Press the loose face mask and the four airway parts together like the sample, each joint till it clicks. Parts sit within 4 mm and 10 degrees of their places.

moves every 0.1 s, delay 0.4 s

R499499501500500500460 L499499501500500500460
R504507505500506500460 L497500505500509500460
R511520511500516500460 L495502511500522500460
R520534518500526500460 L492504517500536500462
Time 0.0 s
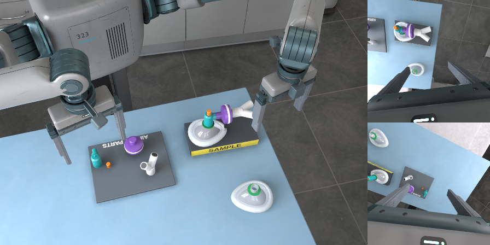C555 R447712382500600500413500451128e363658373 L562727415500600500587500549128e581671498

R527544523500534500463e529500496 L491505521500545500500e507510512
R530549525500538500500e535499497 L490505523500550500500e507510513
R530551526500539500500 L490505523500551500500e507511514
R530551526499539499500 L489505523500551500500e506511513
R529551525500540499500 L489506523500551500500e506512513
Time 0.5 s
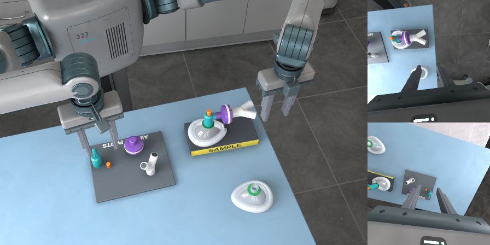C555 R451719386500600500405500469046e366658372 L560728419500600500597500524050e582673500

R529552525500540499500 L489505523500551500500e506511513
R528553524500540499500 L489505524500551500500e506512513
R526550523500534499500 L489505522500548500500e505511511
R522544519500526499500 L490505520501545500500e504509510
R515531514500516499500 L492503515501533500500e503507506
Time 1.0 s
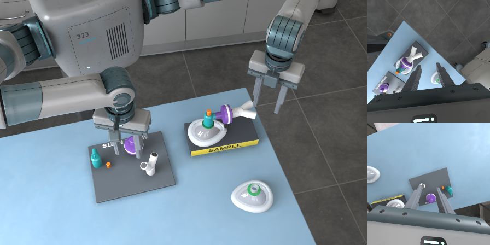C555 R464741396500600500403500526046e382658372 L556730428500600500588500452050e585677506

R507517507 L495501509501519500500
L497499504500508500500
L498499501500502500500
hold
R499499501500500500500
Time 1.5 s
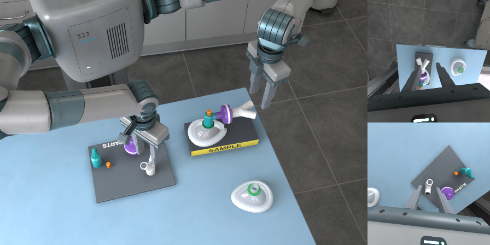C555 R474759404500600500421500562046e401661373 L553733436500600500542500409050e587681512

hold
hold
L497498501
hold
hold
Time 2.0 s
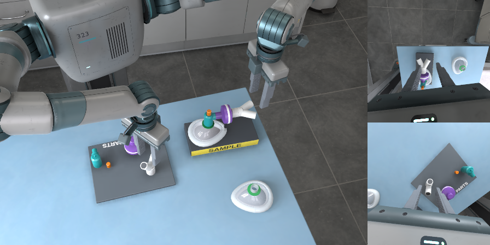C555 R474760405500600500422500563046e402662372 L553733437500600500539500408050e587682512

hold
R499502500
R498514500
R498527500
R497533501
R498529501
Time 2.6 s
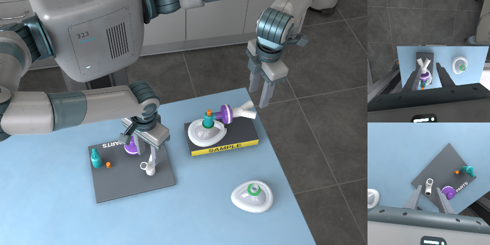C555 R474760405500600500422500563046e402662373 L552733437500600500539500408050e587682512

R498518501
hold
L498498501
R499500500500500500460
R499500500500500500460
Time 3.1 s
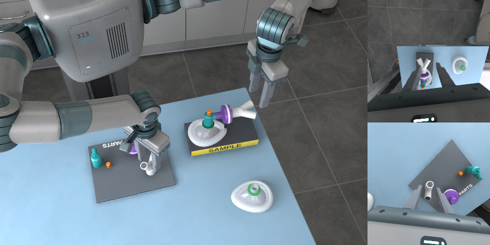C555 R474770405500600500422500563046e405667371 L552733437500600500539500408050e587682512

R499500500500500500460
R499499500500500500479
hold
hold
hold
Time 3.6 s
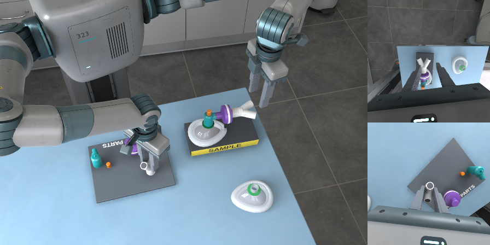C555 R474772405500600500422500563021e405669370 L552732437500600500539500408050e587682512

hold
hold
R498499501
R497499501
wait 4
R495485506 L498499500500513500500
R491471512 L498499500500526500500
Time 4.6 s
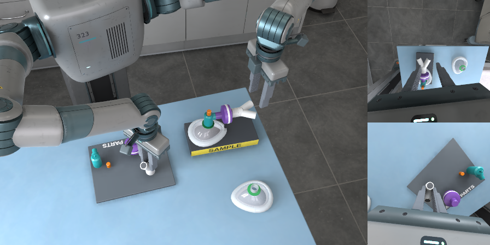C555 R474772405499600500422500563021e405669370 L552733437500600500539500408050e587682512

R486455518e485470511 L498499501500538500500
R482451523e483467513 L498499501500543500500
R477455529e483468514 L498499501500546500500
R473465535e486473512 L499499500500547500500
R473482534e492482509 L499499500500543500500
R477497530 L499499500499537500500
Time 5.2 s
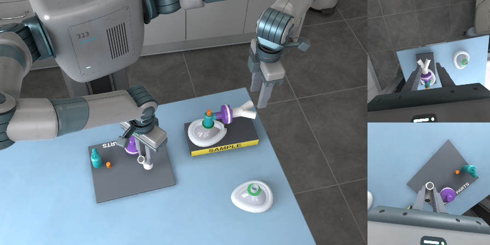C555 R472765408500600500422500563021e402664372 L552733437500600500517500401050e587683512

R485503519 L499499500499524500500
R492503510
L498499501500504500500
R498500501 L498499501
hold
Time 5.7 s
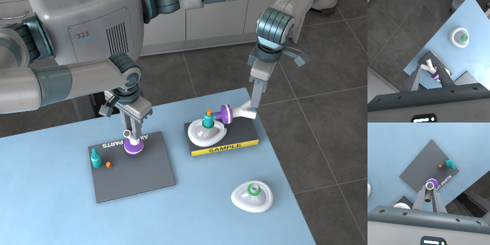C555 R462752420500600499422500563021e397652377 L552732437500600500455500411050e588685511

hold
R499501501
R500503501
R500507501
R499511501
R499514501
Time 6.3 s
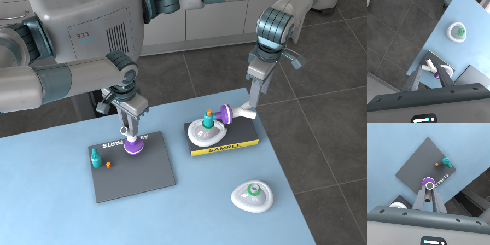C555 R460753423499600500422500563021e397652377 L552733437499600500445500416050e588686511

R499515501
R498515501
R498516501
R498518500
R498521500e508511496
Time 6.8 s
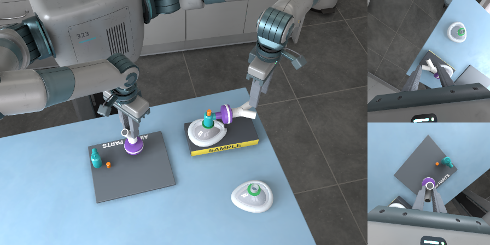C555 R461756423499600500422499563021e399654376 L552733437499600500445500416050e588686511

R498517500
R498517500
hold
R498517500
hold
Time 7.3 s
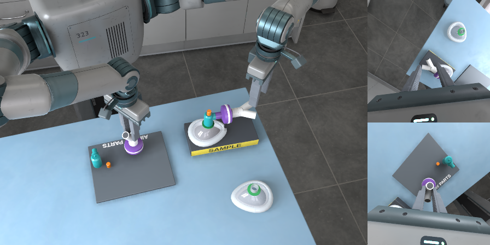C555 R461760423500600500422500563021e401656375 L552733437500600500445500416050e588686511

hold
R498507500 L479498495500500499487e496492487
R498497498500499499500 L459499490e492487473
R497487485499496495500 L440499485500499500500e488484460
R495477471498493490500 L432498484e484482453
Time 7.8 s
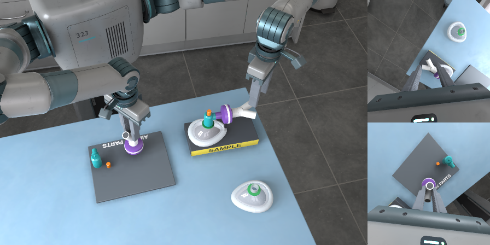C555 R461760423500600500422500563021e401656376 L552733437500600500445500416050e588686511

R494468459496488485500 L428497484
R495467452495485481500 L427497485500499500500
R496468448494483479500 L428499485
R497471446494483478500e413529494 L429500484e469482444
R496473445493483478500e415535498 L430500484500499501500
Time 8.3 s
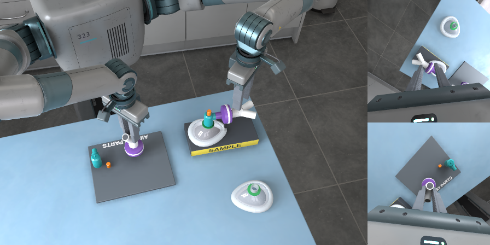C555 R461757419504600499420504560021e394655375 L537733432500600500446500416037e585681500

R496475445493482478500e420540502 L429500484
R496477445493482478500e426546504 L429499485500499501500
R496479445493482477500e433547508 L429499484
R496482444494482477500 L430499484500499500500
R495484444494482477500 L430501484
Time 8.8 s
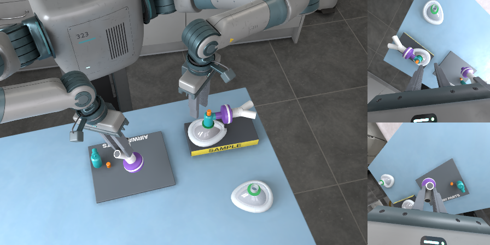C555 R459744397534594497414532539021e359664371 L507732425500600500447500415037e573673477

R495486443493482477500 L431504485499499501500
R495488444493483478500 L433509486499499501500e446496458
R495491449493485479500 L438520487e449504461
R496493458494487482500 L445533488500499501500e452512463
R497496473496491488500 L456548491500499501500e462524467
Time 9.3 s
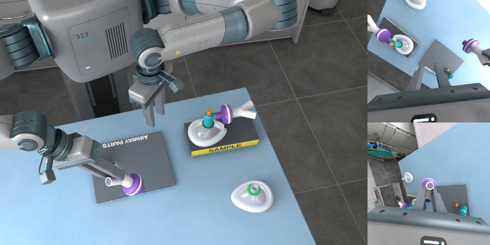C555 R458736374562578502422562513021e331683374 L477732418501600501448501414037e553666454

L467559493e471531471
L475565496499499501500
R502498502499500500500 L480566498
L483560499
L486551498
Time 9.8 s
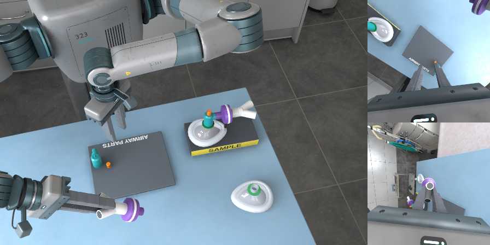C555 R455732353580558513442581493021e323699376 L451742412501600501449501414037e531668438

L491533499
L496516500
L499504501
hold
hold
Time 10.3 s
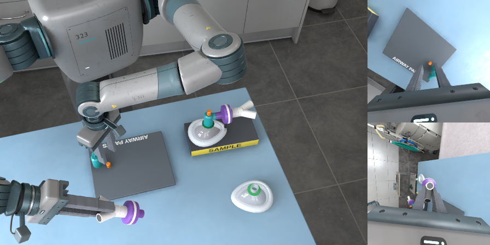C555 R455732352581557513443582491021e323699376 L442769410500600501450500413037e523683428

hold
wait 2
R502499503 L502499502
R503499503
hold
hold
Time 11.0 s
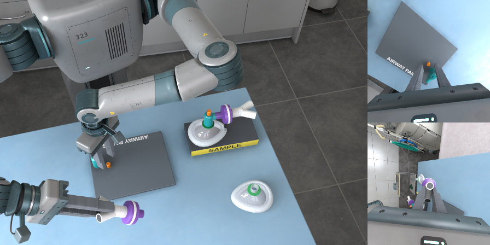C555 R455732352581557513443582491021e323699376 L441773409500600500450500413037e522686427

hold
L500508501
L500517501
L501522502e496513496
L501519502
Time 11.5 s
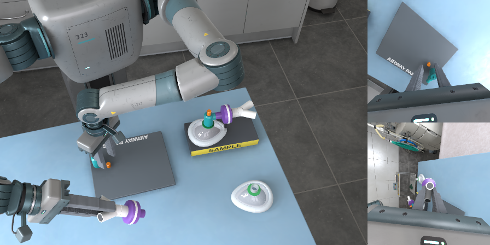C555 R456732352581557513443582491021e323699375 L441773409500600500450500413037e522686427

L501511502
hold
hold
L500500501500500500463
hold
